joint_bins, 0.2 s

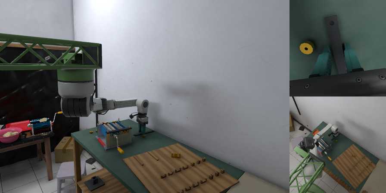R joints -49 73 82 58 -71 -88 6, 913 170 21, 0 0 -100, 25 97 0, 30. Torso joints 354. Base. Camera -2 -701 569, 72 67 -21, 69 -73 4

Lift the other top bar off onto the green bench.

117 133 125 152 125 115 117 92 128 128 128 128
